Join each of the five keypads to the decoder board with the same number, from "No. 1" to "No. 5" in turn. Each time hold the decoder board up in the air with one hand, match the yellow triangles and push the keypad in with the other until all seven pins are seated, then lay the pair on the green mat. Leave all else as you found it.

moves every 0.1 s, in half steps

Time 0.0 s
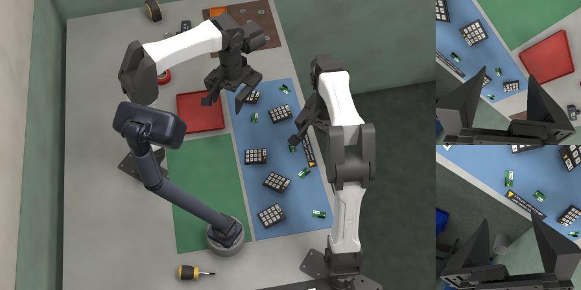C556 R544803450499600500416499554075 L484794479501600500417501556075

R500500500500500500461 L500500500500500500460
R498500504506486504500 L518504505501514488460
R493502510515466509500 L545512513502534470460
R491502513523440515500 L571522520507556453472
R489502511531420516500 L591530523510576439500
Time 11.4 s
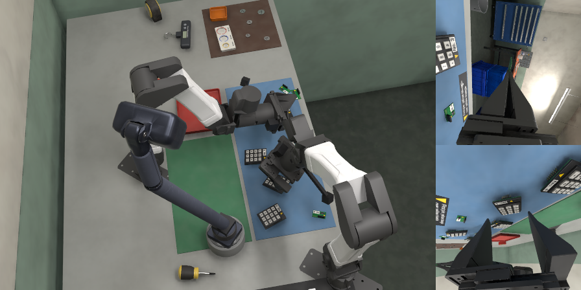C556 R521819433453584528446498416066 L534804494590527533526404508001

R491530515
R490538509502500504500
R492538504500500504500
R494528500
R494518500500500504500
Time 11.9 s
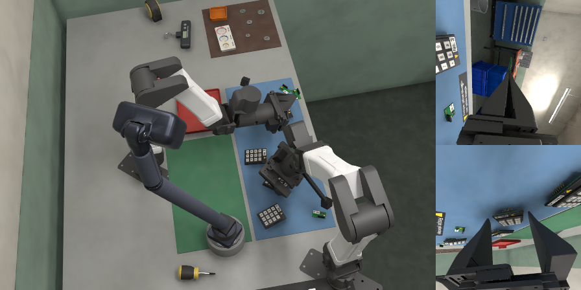C556 R520826433453584527446497416066 L534804494590527533526404508001

hold
hold
hold
hold
R496500500500502502460
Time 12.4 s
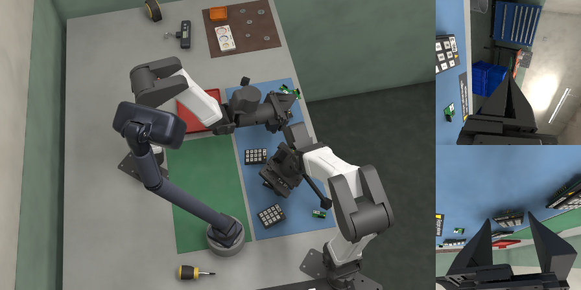C556 R520826433452584527446497416066 L534804494590527533526404508001

R496500500500502502460
R496500500500502502460
R496500500500500502490
R504492492494504500490
R513480477486508495490
R529454480480522493500 L491494517502488498500
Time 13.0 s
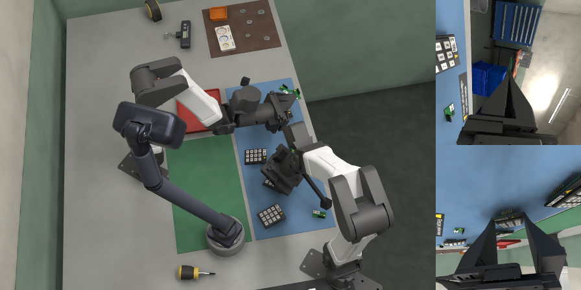C556 R521825433453584527445496416050 L534804494590527533526404508001

R544426499479542491500 L472488542504472500500
R566406526479564491500 L450474571508448498500
R585392553481584491500 L424452599514426493500
R604386566482598493500 L408436604517408487500
R618384565482608495500 L399426590519398481500
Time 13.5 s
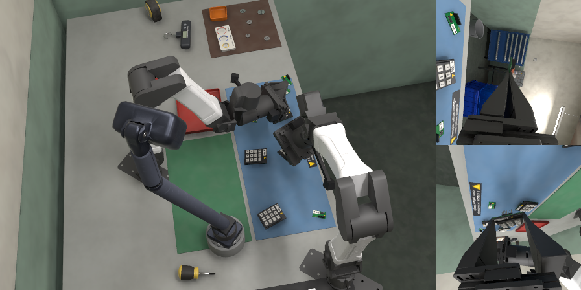C556 R532805445467586540418495443050 L526798505578522559521403509001

R629384554482614497500 L422436539519408479500
R636386538484620501500 L462464470517430481500
R634388532486624503500 L497494418513456487500
R626390537488628507500 L514512399510476493500
R590406563490622507500 L511512415
